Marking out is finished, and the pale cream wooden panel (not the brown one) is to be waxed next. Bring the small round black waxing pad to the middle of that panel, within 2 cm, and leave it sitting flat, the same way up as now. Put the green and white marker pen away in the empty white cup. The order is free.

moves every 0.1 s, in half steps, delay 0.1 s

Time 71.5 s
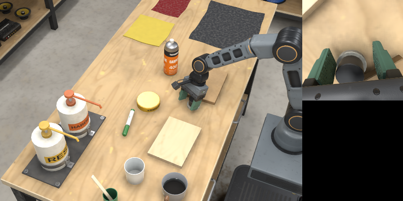C548 R540813527474594480440500580062e617719508

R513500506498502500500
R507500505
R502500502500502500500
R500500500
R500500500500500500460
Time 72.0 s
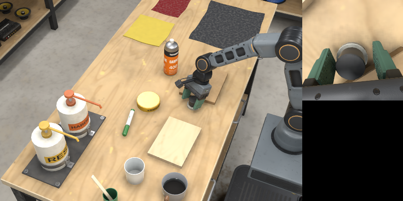C548 R543813529473594480441500581062e619718508

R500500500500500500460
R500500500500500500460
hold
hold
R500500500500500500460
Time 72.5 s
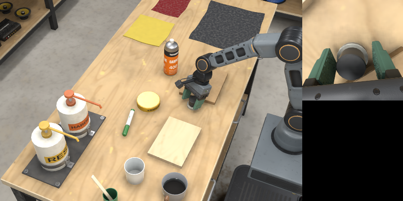C548 R543813529473594480441500581051e619718508

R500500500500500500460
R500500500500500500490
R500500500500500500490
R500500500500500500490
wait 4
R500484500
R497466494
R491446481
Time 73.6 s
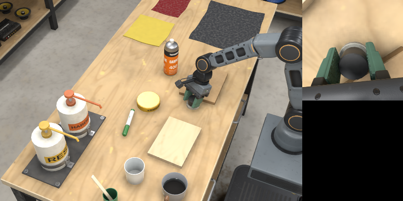C548 R543812529473594480441500581043e620718507

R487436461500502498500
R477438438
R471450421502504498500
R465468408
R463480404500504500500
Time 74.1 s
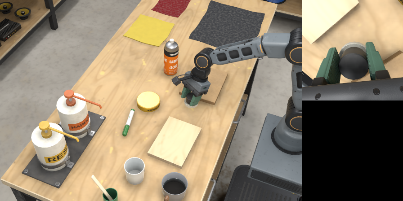C548 R538798517474595482443500582043e625716502

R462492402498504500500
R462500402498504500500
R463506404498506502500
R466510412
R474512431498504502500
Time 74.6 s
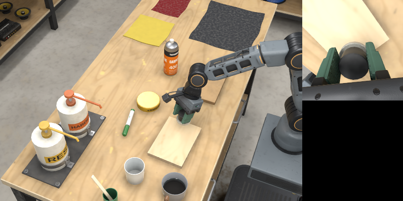C548 R527796489473595483447500585043e619717496

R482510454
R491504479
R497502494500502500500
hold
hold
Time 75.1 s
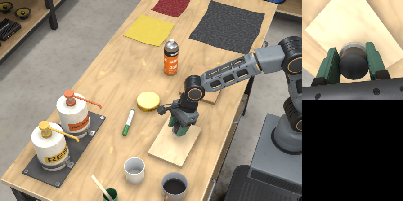C548 R524798481472594483448500586043e617718494

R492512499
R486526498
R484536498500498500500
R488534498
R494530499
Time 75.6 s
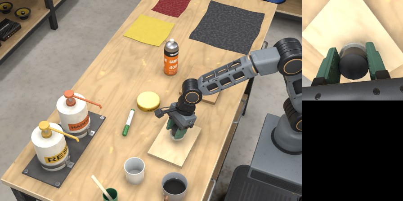C548 R522803481472595483448500585043e613720494

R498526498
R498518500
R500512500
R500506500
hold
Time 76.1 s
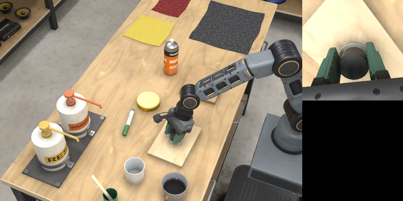C548 R521809480472594483448500585043e610721493

R500500500
hold
R500500502500500500518
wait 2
R500500500
hold
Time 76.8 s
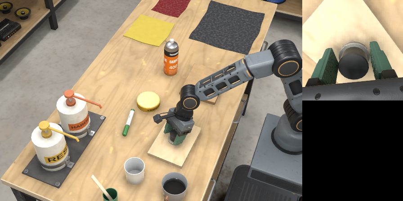C548 R521809480472594483448500585061e610721493

hold
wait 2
R500478502
R501454506
R496432513500490500500
R485424520502476500500
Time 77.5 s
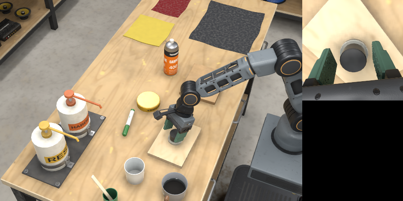C548 R521803481472594483447500585061e611720494

R465430537504468499500
R444446550504464501491
R427474560502462502500
R422500561502462502500
R422520561502462502500
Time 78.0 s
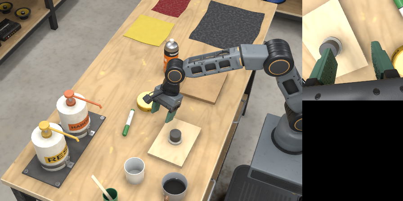C548 R508789493478595478424497565054e605724498

R425530557501464504500
R429538554499464506500
R430540550499464506500
R436538545499466506500
R445536540499470506500
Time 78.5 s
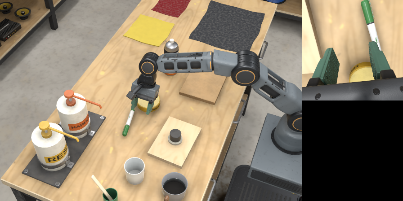C548 R488799508484594470406494534052e580748507

R462526529499478506500
R476514517501488504500
R491504507500494502500
hold
R498500500
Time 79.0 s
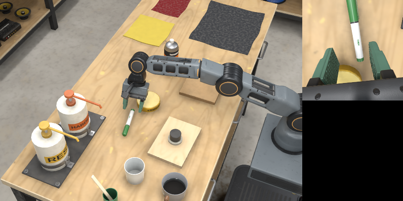C548 R483803512485594468403492523052e573761510

hold
hold
R497514505
R491530507500502502479
R487544510
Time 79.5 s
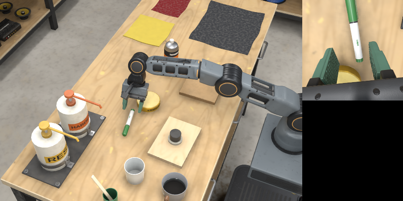C548 R482805513485594468403492523052e572762511

R491546507500500502500
R493542505
R496534503
R496524503
R498514502
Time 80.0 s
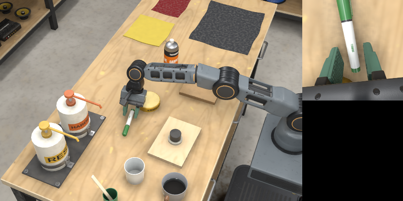C548 R480815514483593468403491523031e571767512

R498506502
R500504500
hold
hold
R500498500500500500469
hold
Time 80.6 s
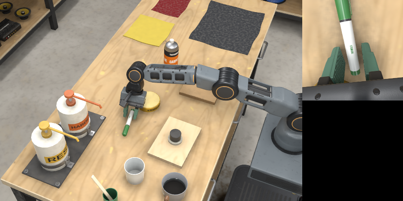C548 R480816514483593468403491523031e571768512

hold
hold
hold
hold
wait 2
R506486497
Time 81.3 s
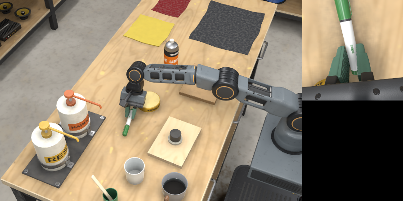C548 R480816514483593468403491523015e571768512

R509468495502498500500
R512448486506494503500
R511440478513488506500
R510438468519482509500
R508442467526478511500
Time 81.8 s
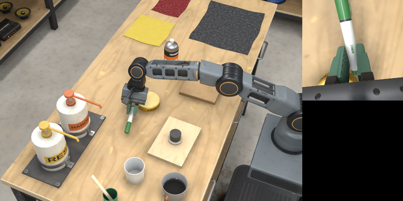C548 R482806511482595474402486517016e575756508

R505446463526476513500
R503448459526476513500
R500450456526476511500
R500454454528476510500
R498456454526476511500
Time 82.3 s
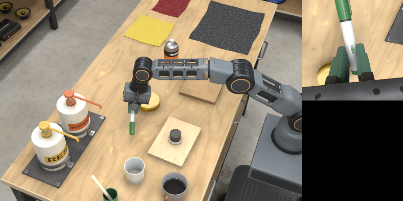C548 R483793502477597490403476494015e579748500

R497458452526474511500
R495460450526474511500
R495462448526476511500
R495464448527476508500
R495466448527476508500
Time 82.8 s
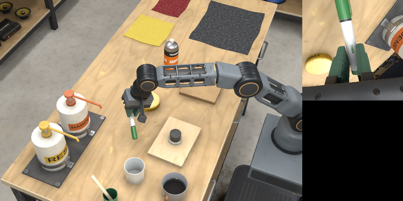C548 R482783489468594506410472466015e582743491

R495468446525474509500
R492468445526474511500
R492470443528476510500
R492474441527476508500
R492478441527476508500
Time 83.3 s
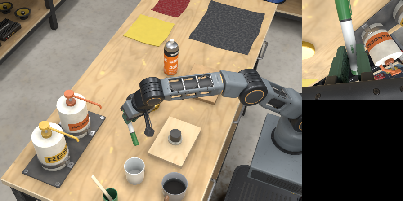C548 R480774475457588520423476441015e583744482

R492482441527476508500
R492484439528476510500
R491488437527476508500
R492498439527478508500
R492506443527480508500
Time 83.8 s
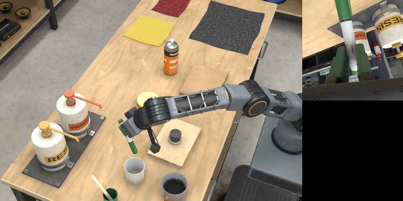C548 R478769457444577531441490420015e583749471

R496510456521484507500
R498510470515488506500
R498508486
hold
hold
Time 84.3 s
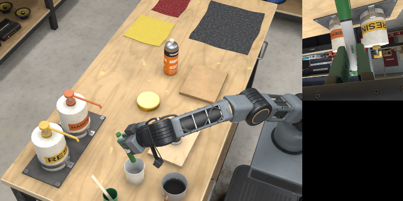C548 R477772449437569536451500413015e584750467

hold
R504514499
R506530499
R508544497
R507552495500502498500
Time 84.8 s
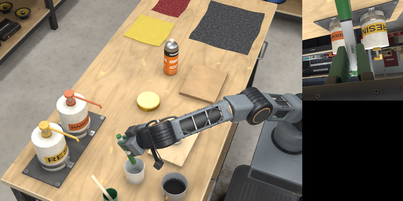C548 R477776448437569536450500413015e585748467

R509556495
R507552495
R508542497
R508538497
R506530497
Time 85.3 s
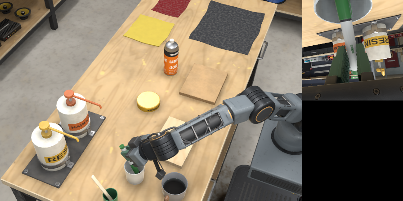C548 R479788447438570536450500414015e586747467

R504524497500498500500
R502516498
R502512500
hold
hold
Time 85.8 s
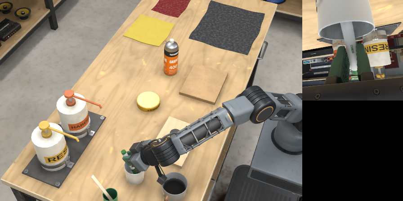C548 R480794447438570536450500413015e586747467

R500500500
hold
R500500500500500500518
hold
hold
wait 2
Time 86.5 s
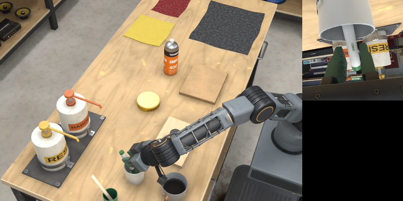C548 R480794447438570535450500413033e586747467

hold
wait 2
R508486497
R515470492500498500500
R522446487
R526428486500496500540
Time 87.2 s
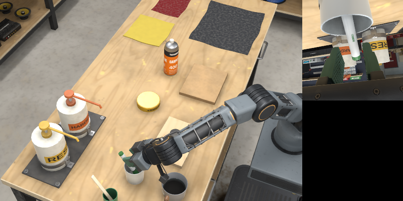C548 R483788445437570535451500413033e589744467

R524414487500496500540
R521412489500496500540
R511432492500498500540
R504454497500500500540
R500478500500500500540
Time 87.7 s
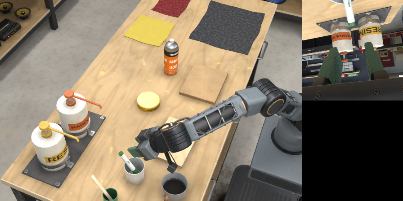C548 R487770443436570533453500411044e593739467

R500492500500500500540
R500500500500500500537
hold
hold
hold
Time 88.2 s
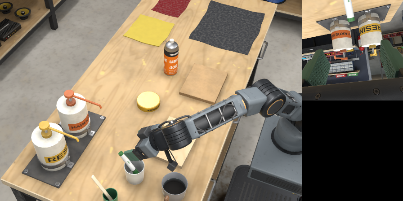C548 R487769443436570533453500412093e593739467

hold
hold
hold
hold
hold
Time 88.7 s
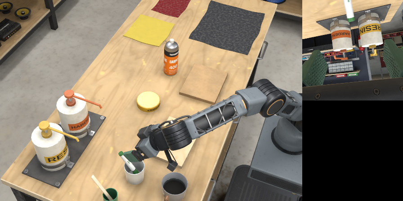C548 R487769443436570533453500412094e593739467

hold
hold
hold
hold
hold
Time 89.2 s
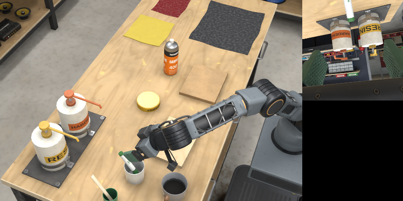C548 R487769443436570533453500412094e593739467

done
